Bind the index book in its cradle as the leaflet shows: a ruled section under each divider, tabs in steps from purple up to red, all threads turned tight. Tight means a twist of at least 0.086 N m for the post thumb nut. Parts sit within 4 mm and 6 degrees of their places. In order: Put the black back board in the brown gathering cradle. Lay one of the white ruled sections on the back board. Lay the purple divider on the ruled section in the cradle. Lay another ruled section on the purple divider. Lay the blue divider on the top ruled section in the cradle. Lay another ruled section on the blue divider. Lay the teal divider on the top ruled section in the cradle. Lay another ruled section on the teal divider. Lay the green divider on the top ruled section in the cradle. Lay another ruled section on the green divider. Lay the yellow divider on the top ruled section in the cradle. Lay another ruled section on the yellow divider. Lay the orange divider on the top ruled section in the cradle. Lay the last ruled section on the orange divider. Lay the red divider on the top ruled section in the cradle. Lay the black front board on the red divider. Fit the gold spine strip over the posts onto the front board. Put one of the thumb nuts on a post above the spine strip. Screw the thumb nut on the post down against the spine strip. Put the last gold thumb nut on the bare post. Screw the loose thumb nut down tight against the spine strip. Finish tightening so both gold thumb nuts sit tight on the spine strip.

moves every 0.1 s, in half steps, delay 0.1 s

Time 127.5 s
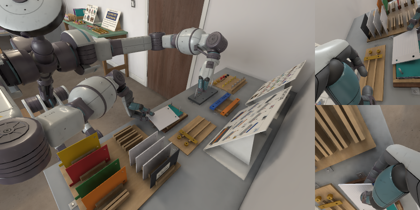C538 R497630398595523479480597515003t520541653i524575655m509554590e422576304 L562604421500600500530500595012t524465633i526419635m508446593e503573527

hold
Rt500505500i501494500
Rt500505500i501494500
Rt500505500i500497500
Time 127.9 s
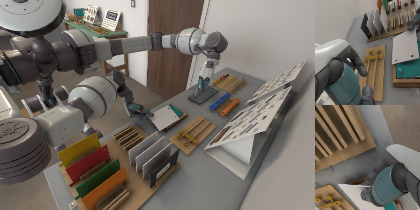C538 R497630398595523479480597515000t521547654i524570656m509554593e422576304 L562604421500600500530500595012t524465633i526419635m508446593e503573527

Rt501507498i501492497m500500499
Rt502514494i503484493m500500496
Rt503522490i504480490
Rm500500496
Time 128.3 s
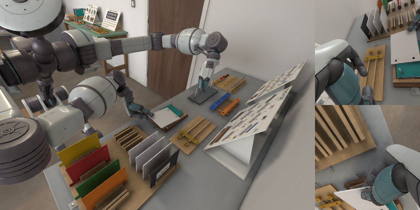C538 R497630398595523479480597515000t521549653i525567655m509554590e422576304 L562604421500600500530500595012t524465633i526419635m508446593e503573527

Rt503523492i503478491m500500496
Rt503521493m500500496
Ri501476491m500500496
hold
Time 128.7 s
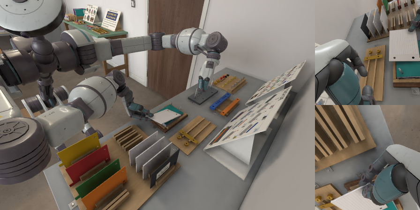C538 R497630398595523479480597515000t521552652i536566655m509554586e422576304 L562604421500600500530500595012t524465633i526419635m508446593e503573527

Rt507519493i496476489m500500496
Rt514520493i505478491m500500496
hold
Rm500501497
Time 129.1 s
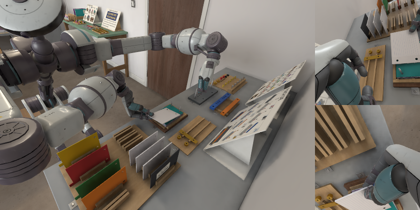C538 R497630398595523479480597516000t515552652i525567655m509555580e422576304 L562604421500600500530500595012t524465633i526419635m508446593e503573527

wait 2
R500498497t514518493i503480492
R500494500t515517494i503482493
R501488502t515516495i502483494
R501482502t515516495i503484494e502482503
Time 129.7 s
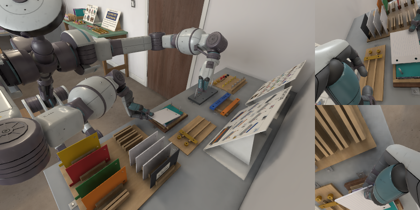C538 R497629398595523479480597515000t516551652i526566655m509555579e422576304 L562604421500600500530500595012t524465633i526419635m508446593e503573527

R502478506t513515495i502484494
R503476510i503485494
R505476514500500497500t509516495
R505474514t508515495
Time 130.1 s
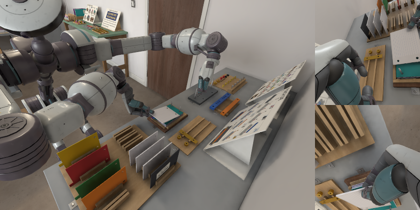C538 R497625399595523479480597515000t521549653i525567656m509555579e423573305 L562604421500600500530500595012t524465633i526419635m508446593e503573527

R506472515502500499500
R504474517502500499500
R504478517502500496500e508484511
R506480515
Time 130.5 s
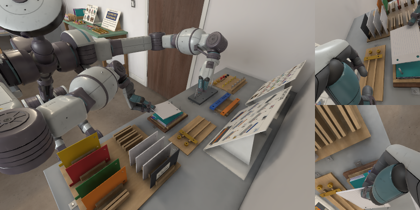C538 R498618403595522479482597516000t522549653i526567655m509555579e425569308 L562604421500600500530500595012t524465633i526419635m508446593e503573527

R504484512
R501490509
hold
hold
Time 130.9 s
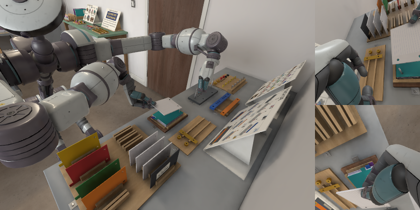C538 R499616405596521479483597517000t522549653i526567655m509555579e426568309 L562604421500600500530500595012t524465633i526419635m508446593e503573527

hold
R504502502500500497500
R508506504498498494500
R511512509496498491500
R514516512495498489500
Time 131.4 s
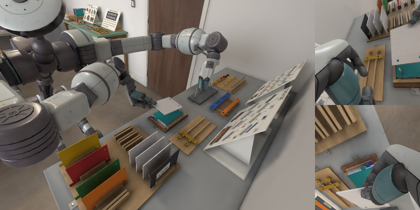C538 R500616406596519479485597516000t522549653i526567655m509555579e427569310 L562604421500600500530500595012t524465633i526419635m508446593e503573527

R514516512495498489500
R511516509497498492500
R505516504498498497500
R500514500499498498500
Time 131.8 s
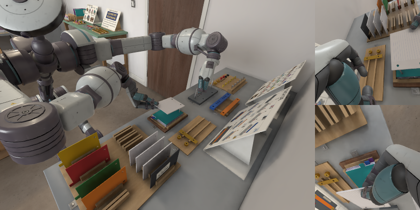C538 R503620408597511480491599513000t522549653i526567655m509555579e430571313 L562604421500600500530500595012t524465633i526419635m508446593e503573527

R500512500
R500512500
R500510500
R500506500e500498500
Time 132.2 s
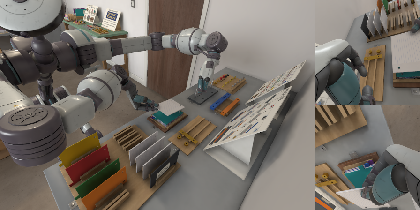C538 R503622408598510481492599512000t522549653i526567655m509555579e430573313 L562604421500600500530500595012t524465633i526419635m508446593e503573527

R500504500e500494500
hold
hold
hold
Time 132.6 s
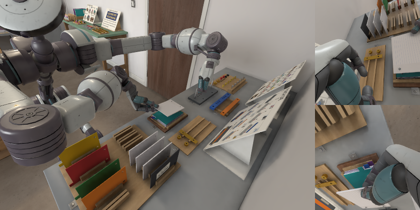C538 R503623408598510481492599512000t522549653i526567655m509555579e430573313 L562604421500600500530500595012t524465633i526419635m508446593e503572527

R500500500
R500502500
R498506501499502498500
R498510501
R500512500
R500514500
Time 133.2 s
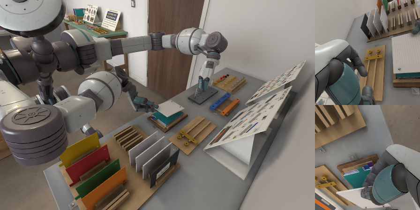C538 R503625408597510480493599512000t522549653i526567655m509555579e430574314 L562604421500600500530500595012t524465633i526419635m508446593e503572527

R500512500
R500508500
hold
hold
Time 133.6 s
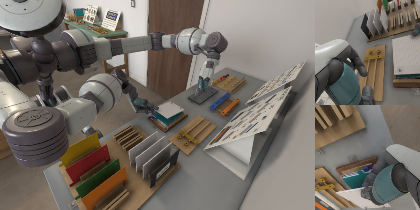C538 R503627408597510480493599512000t522549653i526567655m509555579e430575314 L562604421500600500530500595012t524465633i526419635m508446593e503572527

hold
R500504500498500501500
R500506500498500504500
R498508501496500505500
R500508500495498503500t505511496i501489496
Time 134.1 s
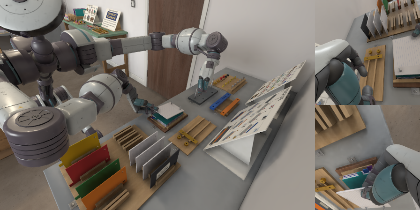C538 R503628408597511480491599511000t522549653i526567655m509555579e431575315 L562604421500600500530500595012t524465633i526419635m508446593e503572527

R500506500497498502500t502504499i500496499
R500500497t500499500i500501500
hold
R500500497t500499500
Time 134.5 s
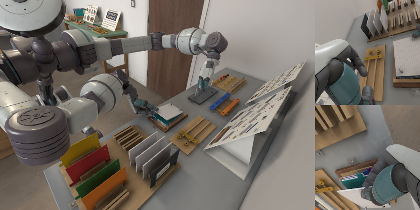C538 R503629408597512480489599508000t522548654i525569656m509555579e431575314 L562604421500600500530500595012t524465633i526419635m508446593e503572527

R500500497501502504500i500500499
R502500499503502510500t501497500i500502500
R503498498504500519500t500493499i499507499m500499504e498486497
R505498497506500525500t500493499i498508499m500499508
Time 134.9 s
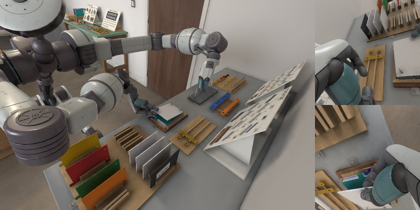C538 R503629408597516480486599509000t522547654i525570655m509555579e431575314 L562604421500600500530500595012t524465633i526419635m508446593e503572527

R504496495506500530500t499495500i498505500m500499510
R504496495506500530500i499501500m500500504
R500496490506500525500m500500503
R495496486505500521500m500500503
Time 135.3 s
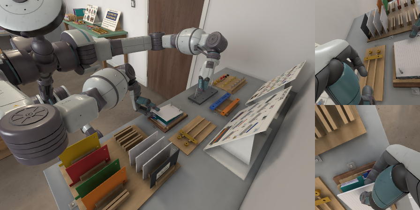C538 R504629407591536481466593513005t521540653i524578655m509554588e430573314 L562604421500600500530500595012t524465633i526419635m508446593e503573527

R489494481504500517500m500499504
R482488478505502511500m500500503
R479474481511504512500m500501503e478492472
R476458483519506516500e474488470
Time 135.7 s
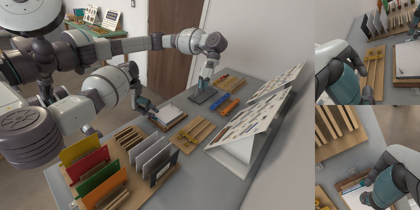C538 R500628403585549483453587518005t521540653i524576655m509554591e426572308 L562604421500600500530500595012t524465633i526419635m508446593e503573527

R475442486524508517500
R474434484528510519500
R472440474528510519500
R467452457528508519500
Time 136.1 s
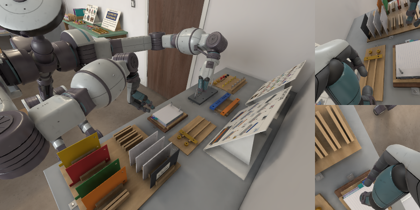C538 R495617400578561487445576534005t521540653i524576655m509555593e421571303 L562604421500600500530500595012t524465633i526419635m508446593e503572527

R462468432527508518500
R458480412526508516500
R456486404523508515500
R456488399523508515500
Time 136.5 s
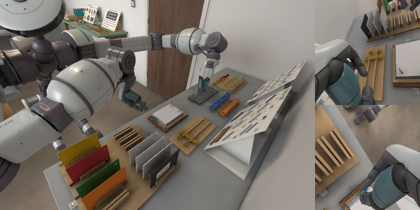C538 R485609384568574498438558553005t521540653i524576655m509555593e402578286 L562604421500600500530500595012t524465633i526419635m508446593e503572527

R456490399523508515500e400528438
R454492397522508517500
R454492397522508517500
R456490399523506515500
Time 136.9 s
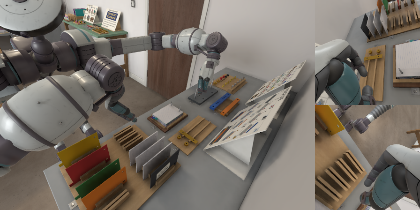C538 R475607362559580507436541565005t521540653i524576655m509555593e381584274 L562604421500600500530500595012t524465633i526419635m508446593e503573527

R454492397523506515500
R454492397520508515500
R456492396522508517500
R457492398522508517500
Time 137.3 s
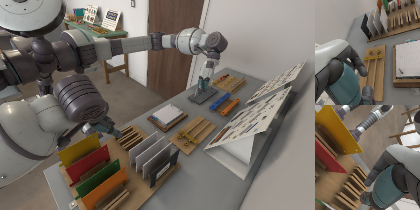C538 R464605341551584519436522574005t521540653i524576655m509555593e362589268 L562604421500600500530500595012t524465633i526419635m508446593e503573527

R456494399522508517500
R456494399522508517500e436504489
R460500406522508517500e445504492
R466508414523508518500e458510496
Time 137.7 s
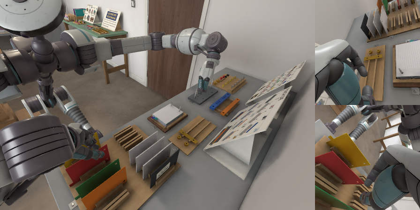C538 R454604319542585531439501579005t521540653i524576655m509555593e348591266 L562604421500600500530500595012t524465633i526419635m508446593e503572527

R474520425524508517500
R481528438522508517500
R488526455516506513500
R492518471511504509500
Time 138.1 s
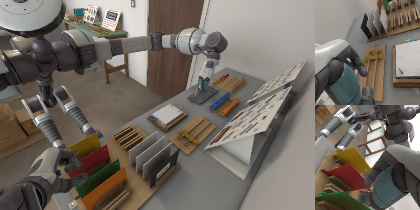C538 R448608305534583543445481581005t521540653i524576655m509555593e343595266 L562604421500600500530500595012t524465633i526419635m508446593e503573527

R497510485
R499504496501500502500
hold
hold
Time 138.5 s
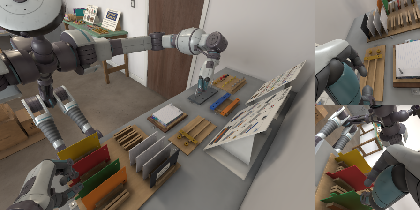C538 R448609302533582547446476581005t521540653i524576655m509555593e343596266 L562604421500600500530500595012t524465633i526419635m508446593e503573527

R500504500
R500512500
R502522499
R502530499t500502500i500499500
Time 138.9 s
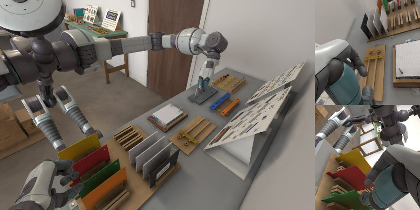C538 R448611302533582546446476581005t521540653i524576655m509555593e343597266 L562604421500600500530500595012t524465633i526419635m508446593e503573527

R502536499t500505500i500496500
R500536500t500505500
R500528500t500505500i501495500
R500520500t500505500i501495500
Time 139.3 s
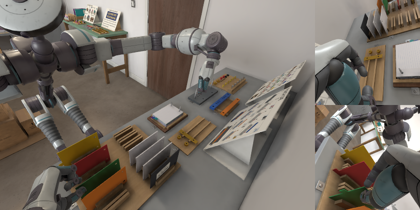C538 R448618302532582546446476581000t521543653i524573655m509555593e342600267 L562604421500600500530500595012t524465633i526419635m508446593e503573527

R500510500t500505500i501495500
Rt500505500i500495500
Rt500503500i500496500
Rt501506498i501494498m500500498
